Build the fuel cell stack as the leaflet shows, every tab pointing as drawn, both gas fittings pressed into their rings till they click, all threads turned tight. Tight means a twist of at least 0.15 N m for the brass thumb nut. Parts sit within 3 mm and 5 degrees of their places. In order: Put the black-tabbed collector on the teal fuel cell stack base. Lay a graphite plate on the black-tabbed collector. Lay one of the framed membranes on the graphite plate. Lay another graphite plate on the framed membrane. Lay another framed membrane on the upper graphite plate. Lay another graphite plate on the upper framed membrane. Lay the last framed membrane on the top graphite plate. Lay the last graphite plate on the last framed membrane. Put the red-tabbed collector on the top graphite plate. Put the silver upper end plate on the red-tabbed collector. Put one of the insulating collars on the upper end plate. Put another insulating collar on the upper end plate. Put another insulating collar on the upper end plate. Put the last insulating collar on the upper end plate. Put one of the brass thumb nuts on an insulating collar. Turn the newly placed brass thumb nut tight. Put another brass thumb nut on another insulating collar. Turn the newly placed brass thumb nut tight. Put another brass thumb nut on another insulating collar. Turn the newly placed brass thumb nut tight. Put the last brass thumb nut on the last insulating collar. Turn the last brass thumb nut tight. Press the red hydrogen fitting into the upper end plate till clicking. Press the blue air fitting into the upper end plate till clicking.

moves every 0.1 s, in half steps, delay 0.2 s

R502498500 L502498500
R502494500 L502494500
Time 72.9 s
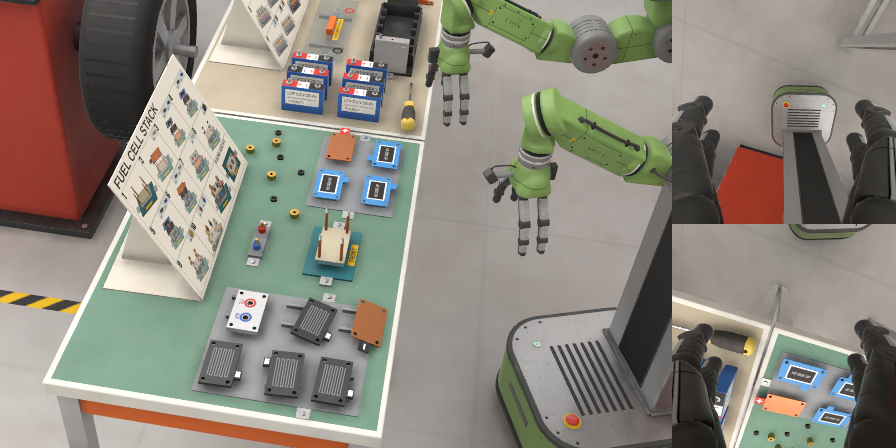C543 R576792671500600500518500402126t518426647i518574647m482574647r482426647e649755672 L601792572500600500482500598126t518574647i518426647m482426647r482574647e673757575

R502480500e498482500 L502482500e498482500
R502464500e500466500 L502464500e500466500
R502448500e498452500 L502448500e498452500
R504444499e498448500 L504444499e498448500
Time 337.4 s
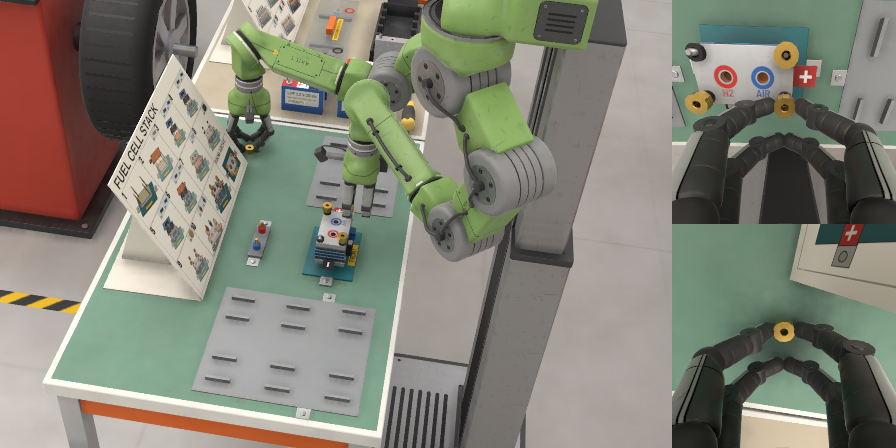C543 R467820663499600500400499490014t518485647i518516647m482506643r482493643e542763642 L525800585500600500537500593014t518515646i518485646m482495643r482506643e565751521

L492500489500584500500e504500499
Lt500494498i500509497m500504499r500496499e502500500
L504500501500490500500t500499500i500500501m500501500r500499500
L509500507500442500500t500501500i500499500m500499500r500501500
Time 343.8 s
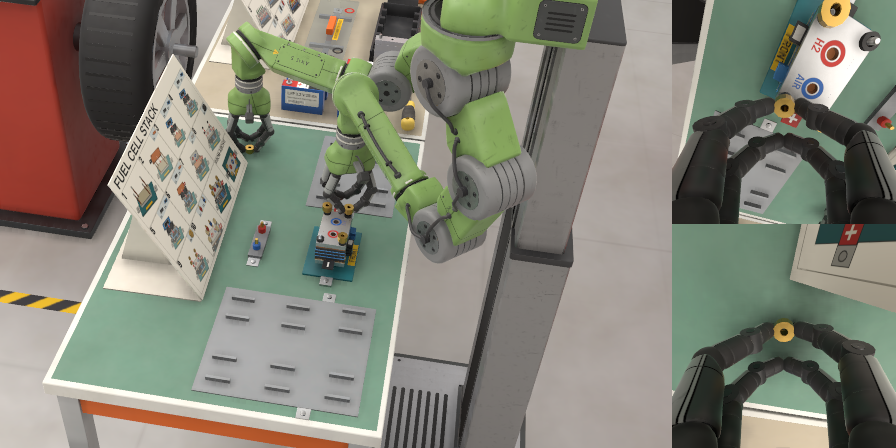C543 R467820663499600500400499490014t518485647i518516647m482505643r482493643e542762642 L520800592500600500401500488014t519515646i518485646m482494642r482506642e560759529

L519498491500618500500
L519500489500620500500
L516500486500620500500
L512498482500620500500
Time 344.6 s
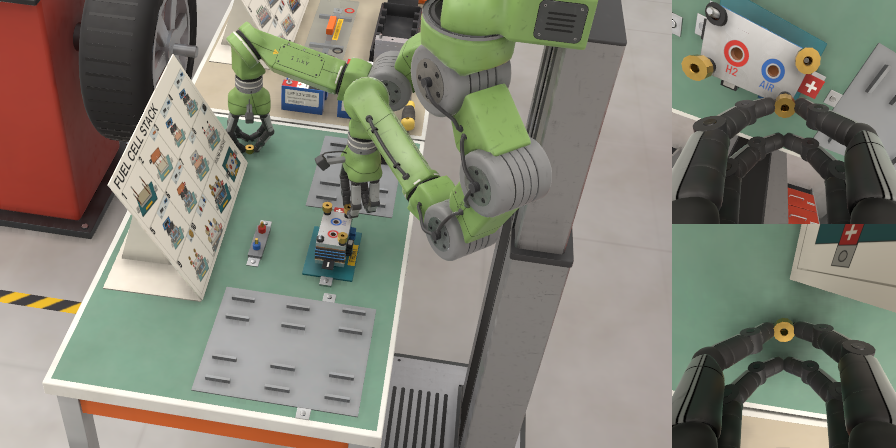C543 R467820663499600500400499490014t518485647i518516647m482505643r482493643e542762642 L526800587501600500508500600014t519515646i518485646m482494642r482506642e564751522

L494498483500620502500e507502495
L492498485500608502500e506502499
L492498489500586500500e504500501
L497498494500542500500t500492497i500511496m500505498r500495498
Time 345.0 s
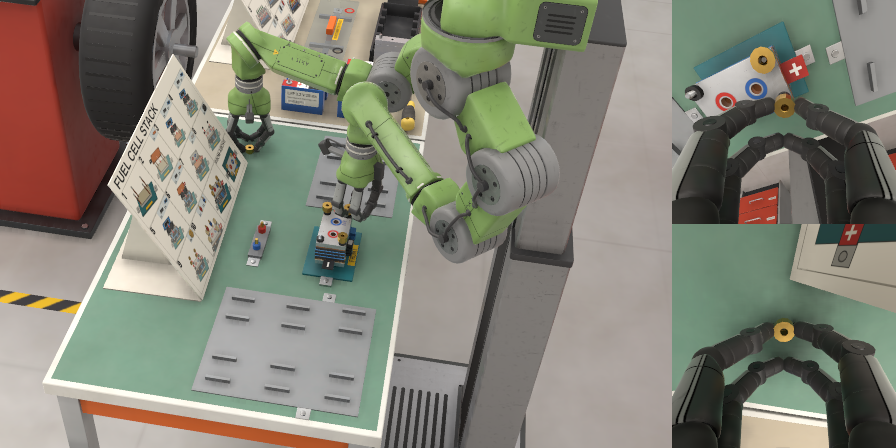C543 R467820663499600500400499490014t518485647i518516647m482505643r482493643e542763642 L524800584500600500571499570014t519515646i518485646m482494642r482506642e566751520

L504498499500490500500t500499500i500500501m500501500r500499500
L509500505500442500500t500501500i500499500m500499500r500501500
L512500511500406500500t500501500i500499500m500498500r500502500
L510500515500386500500t500502499i500498499
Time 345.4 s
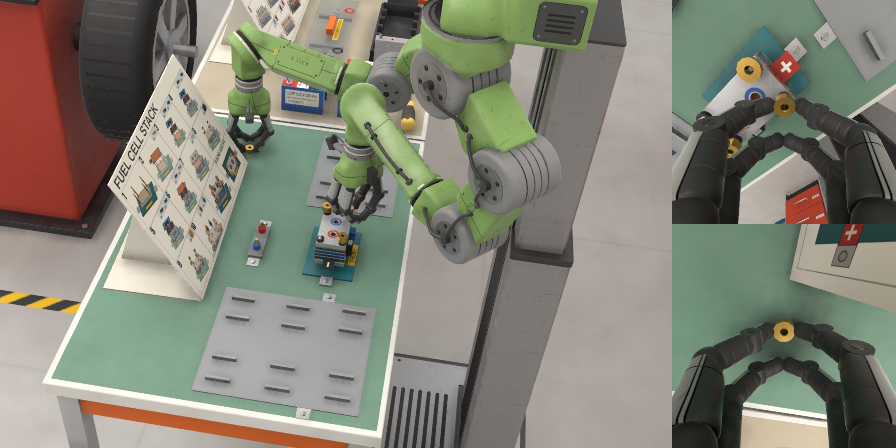C543 R467820663499600500400499490014t518485647i518516647m482505643r482493643e542763642 L524800584501600500572499569017t519517647i518483647m482493643r482507643e566752521

L508498517500380500500m500498500r500502500
L505500520500380500500t500501500
L500500518500380500500
L496500517500380500500i500499500m500494502r500506502
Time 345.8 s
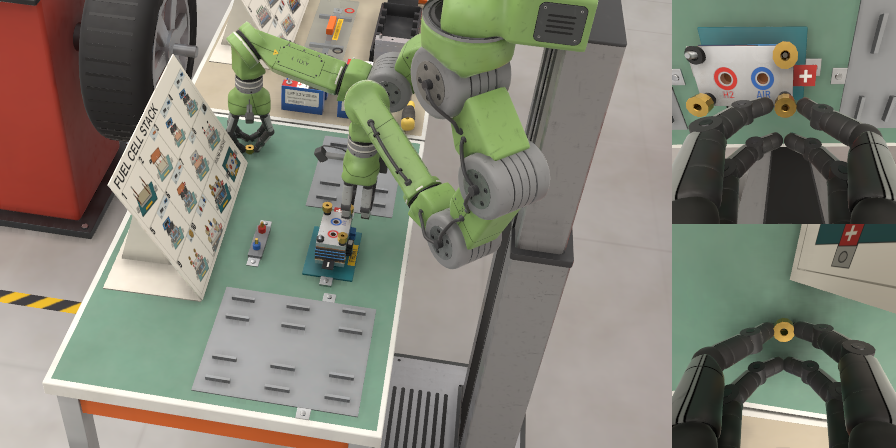C543 R467820663499600500400499490014t518485647i518516647m482505643r482493643e542763642 L526800587500600501499499600021t519519646i518482646m482491643r482509643e563756523

L494498515500380500500m500492503r500508503
L490498514500380500500m500492503r500508503
L488498512500380500500e491504519
L485500508500380500500m500497501r500503501e494496515
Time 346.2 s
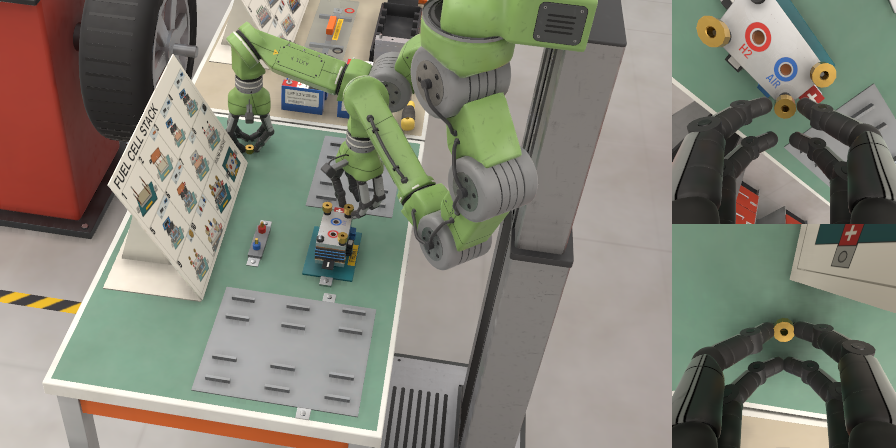C543 R467820663499600500400499490014t518485647i518516647m482505643r482493643e542763642 L524800590500600501424499565022t519519646i518481646m482484645r482516646e561761527

L484500504500380500500e494498513
L486500500500392500500t500495500i500504500m500504500r500496500e495502511
L490500497500416500500e497500506
L494498497500446500500t500495500i500504500r500495500e500496502
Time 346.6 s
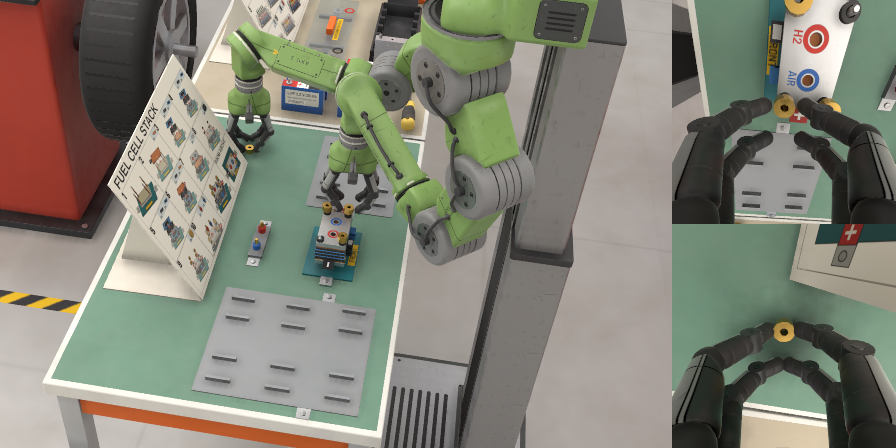C543 R467820663499600500400499490014t518485647i518516647m482505643r482493643e542762642 L521800592500600500401500489020t519518647i518481646m482482646r482518646e560761529

L498498498500476500500t500497499i500503499m500502499r500497499
Lt500491496i500512495m500510496r500490496
L502500500500500500500t500486493i500520491m500518492r500483492
Lt500484493i500522490m500518492r500483492
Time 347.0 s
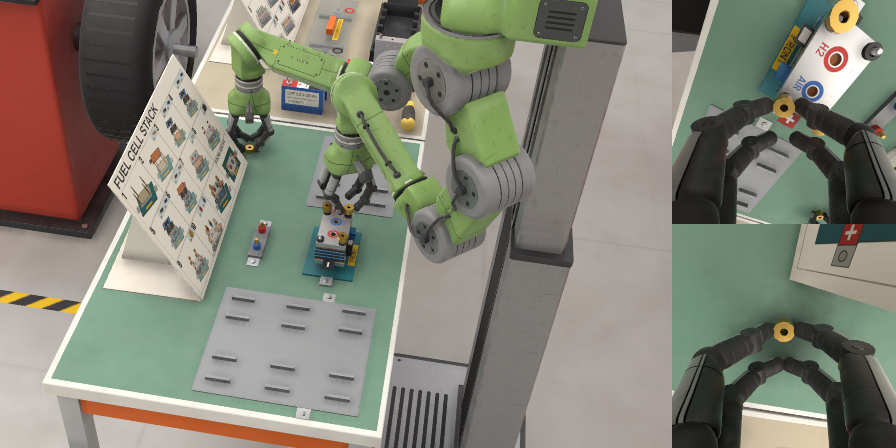C543 R467820663499600500400499490014t518485647i518516647m482505643r482493643e542762642 L519800591500600500406500465016t519515647i518484646m482488645r482511645e560760530

L504498499500512500500t500484493i500523490m500513494r500487494
L508498501502534500500
L514500500502564500500
L518500500500594500500
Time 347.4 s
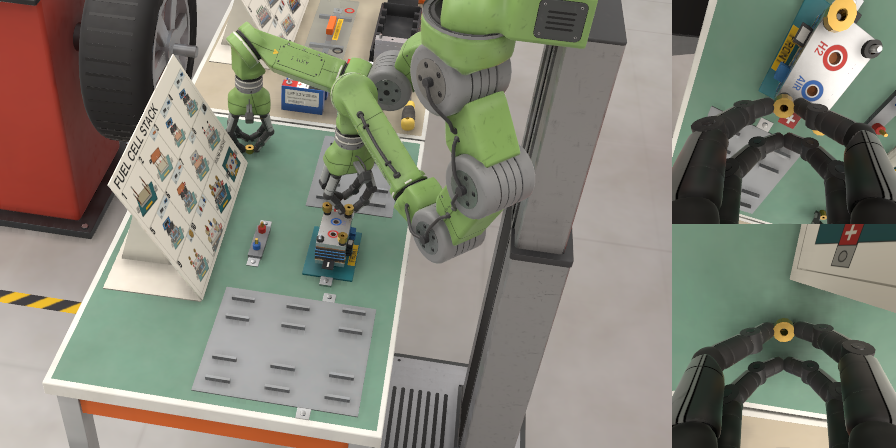C543 R467820663499600500400499490014t518485647i518516647m482505643r482493643e542762642 L520800592500600500403500475014t519515646i518485646m482494643r482506643e560760529

L522498497500614500500i500521491r500489495
L521498493500620500500
L519500489500620500500t500485494i500520492m500511495
L516500486500618500500
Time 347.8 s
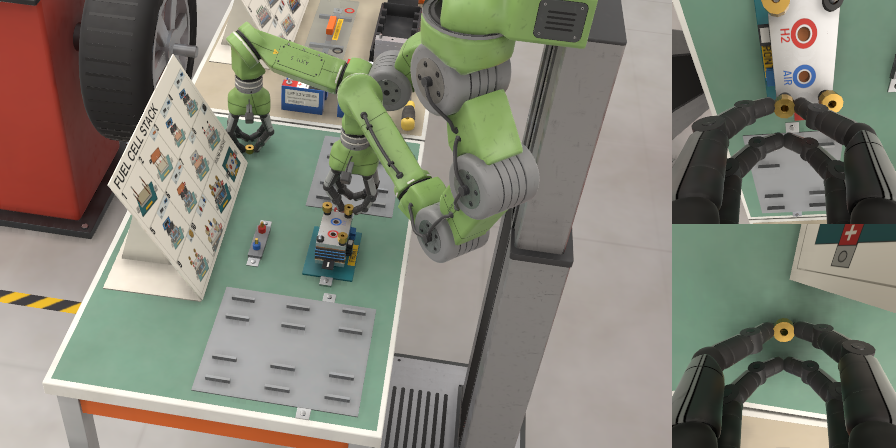C543 R467820663499600500400499490014t518485647i518516647m482505643r482493643e542762642 L523800591500600500411500546014t519515646i518485646m482495643r482506643e561757527

L514500484500618500500i500519492m500510495r500490495
L510500483500620500500t499486494
L507500481500620500500i500518492m500508496r500492496
L503500479500620500500t499487495i500517493e512488486
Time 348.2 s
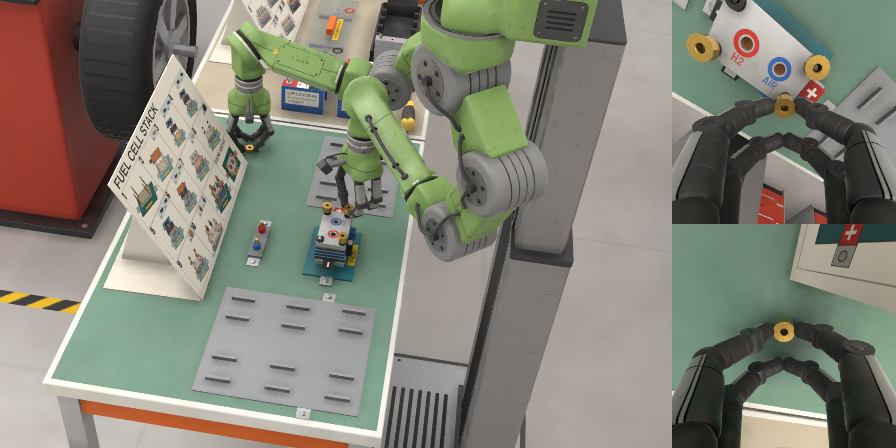C543 R467820663499600500400499490014t518485647i518516647m482505643r482493643e542762642 L525800588500600500486500599014t519515646i518485646m482494643r482506643e563752523

L499500480500620500500t500487495m500508497e511498490
L493500481500618500500e509502495
L492500485500606500500m500507497r500493497e508502499
L492500489500586500500i500516494e504504499
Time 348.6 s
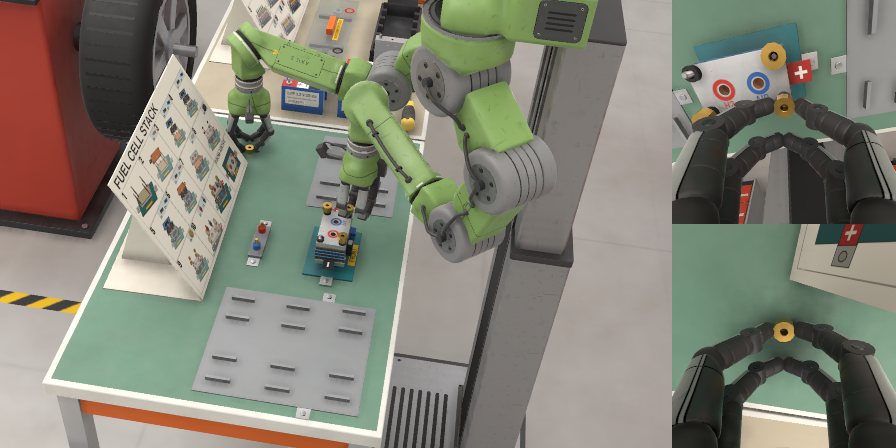C543 R467820663499600500400499490014t518485647i518516647m482505643r482493643e542762642 L525800585501600500556500583014t519515647i518485646m482494643r482506643e565751521

L497500494500542500500t500494497i500508497m500504498r500496498
L504500499500490500500t500501500i500501500m500501500r500499500
L509500505500442500500t500501500i500499500m500499500r500501500
L512500511500406500500t500501500i500499500m500498500r500501500
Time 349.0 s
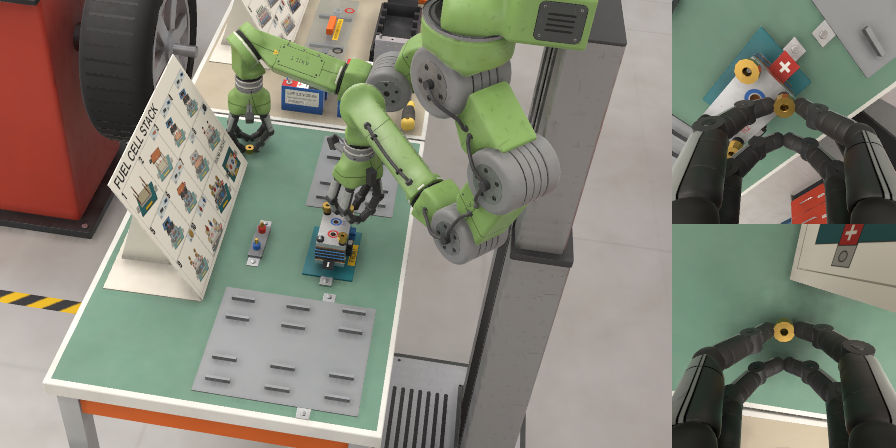C543 R467820663499600500400499490014t518485647i518516647m482505643r482493643e542763642 L524800584501600500576500565017t519517647i518484646m482493644r482507644e566752521

L510498515500388500500t500502500i500498500m500498500r500502500
L508498517498382500500t500503500i500498500m500497500r500503500
L504498518498380500500
L500500518500380500500t500501500m500495501r500505501
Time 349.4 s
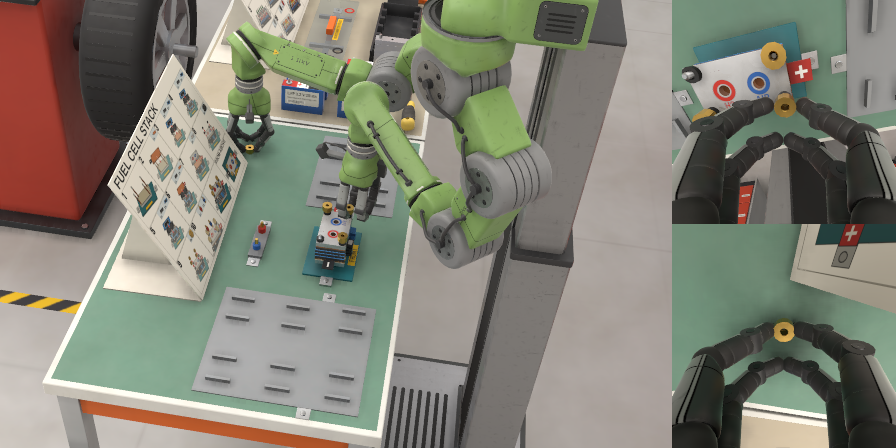C543 R467820663499600500400499490014t518485647i518516647m482505643r482493643e542763642 L526800586501600500519500598021t519519647i518482647m482491644r482509644e564755522

L497500519500380500500m500493502r500507502
L492500517500380500500m500493502r500507502
L490498514500380500500m500494502r500506502e491510519
L487498510500380500500e492502515
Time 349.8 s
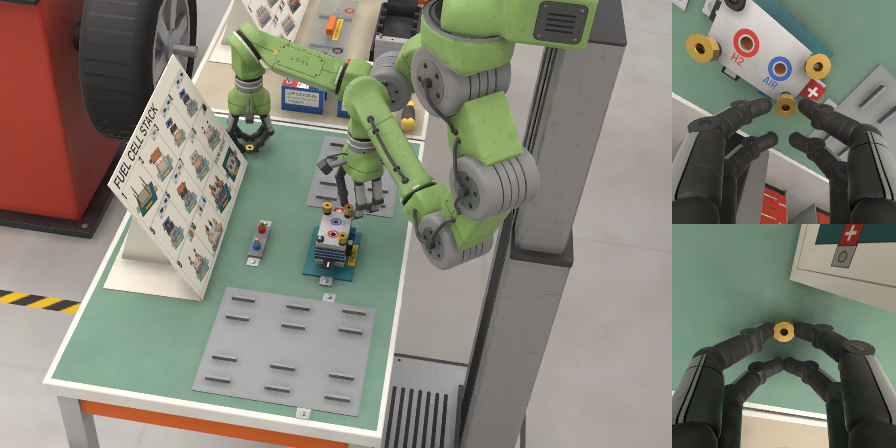C543 R467820663499600500400499490014t518485647i518516647m482505643r482493643e542763642 L525800590500600500439500579023t519520647i518481647m482485645r482515645e561760526

L485500506500382500500e494498513
L482500504500380500500e496502513
L486500500500392500500t500494500i500505500m500505500r500495500e497502508
L490500497500416500500e499502506
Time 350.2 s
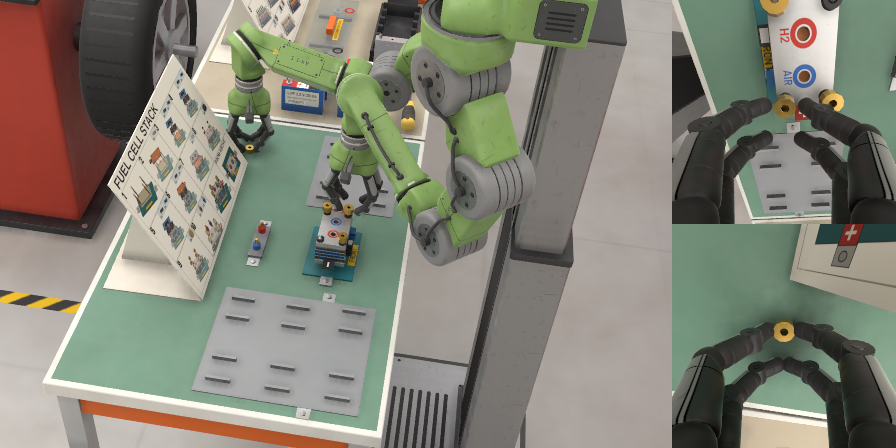C543 R467820663499600500400499490014t518485647i518516647m482505643r482493643e542762642 L521800592500600500400500507023t519520647i518481647m482481647r482519646e560760529

L494498497500446500500t500494500i500505500m500505500r500495500
Lt500496498i500506498m500504498r500496498
L502500500500494502500t500490495i500514494m500512495r500489495
L502500500t500487494i500518492m500515493r500485493
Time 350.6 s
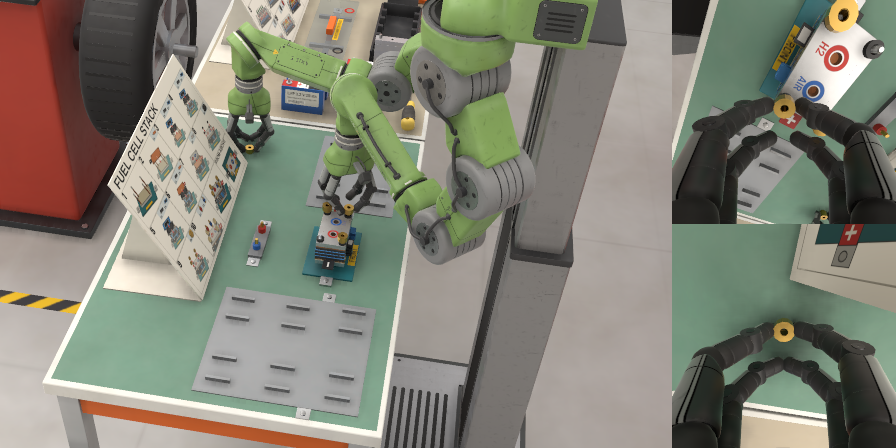C543 R467820663499600500400499490014t518485647i518516647m482505643r482493643e542763642 L519800591501600500406501465017t519516648i518484647m482487646r482513646e560761530

L502498500500500500500t500487494i500518492
Lt500486494i500519491m500509495r500490495
hold
L504498499500512500500
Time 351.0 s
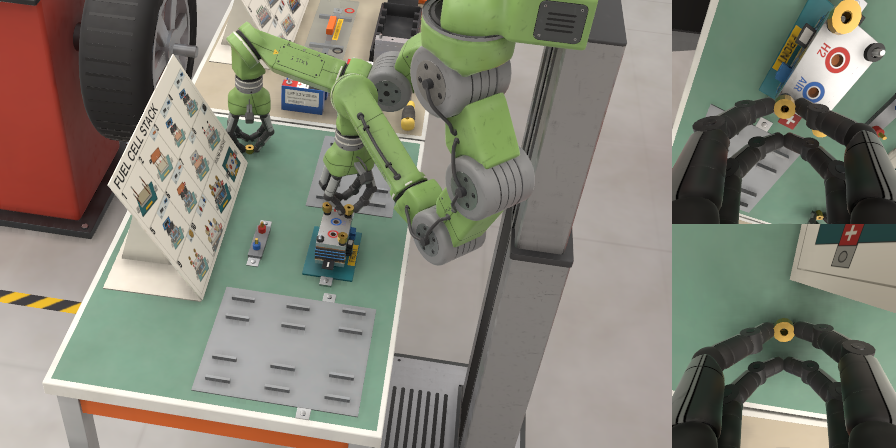C543 R467820663499600500400499490014t518485647i518516647m482505643r482493643e542763642 L519800591500600500406500465014t519515646i518485646m482494643r482506643e560761530

L506496501500534500500i500519491m500509495
L510496503498566500500t500488495i500517493m500507497r500493497
L516498500498594502500t500493497i500510496m500501500r500499500
L520498497500612502500i500509496m500499500r500501500
